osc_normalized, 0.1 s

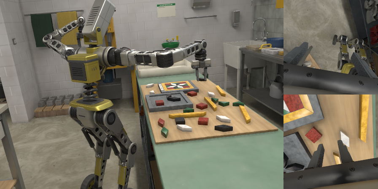R 306 -618 980, 3 -3 -100, 54 -84 4, 35. L 281 339 1179, 0 0 -100, 0 -100 0, 110. Base. Camera -1076 -1127 1368, 78 55 -31, 55 -83 -8

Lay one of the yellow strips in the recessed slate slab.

[0.101, -0.092, -0.005, -0.003, -0.004, -0.013, 0.36, 0.000, 0.000, 0.000, 0.000, 0.000, 0.000, -1.00, 0.000, 0.000, 0.000]
